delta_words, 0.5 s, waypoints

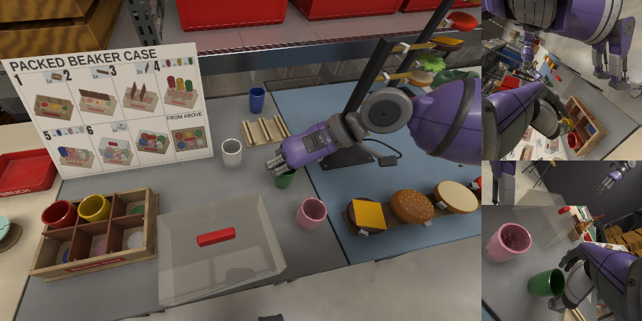R 114 408 284, -14 92 36, -93 0 -36, 63, tips 15 8 124, 24 86 125, 6 85 125, -10 40 66. L -396 241 12, -9 92 37, -99 -5 -12, 13, tips 15 -33 124, 23 -60 125, 6 -61 125, -10 -40 66. Base. Head -10 54. Camera 499, 0 81 59, 100 0 0

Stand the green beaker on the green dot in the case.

R down 12 tipaway 0 close 17t500508500i500490500m500491500r500500500 L right 0 open 1t500500500i500500500m500500500r500499499
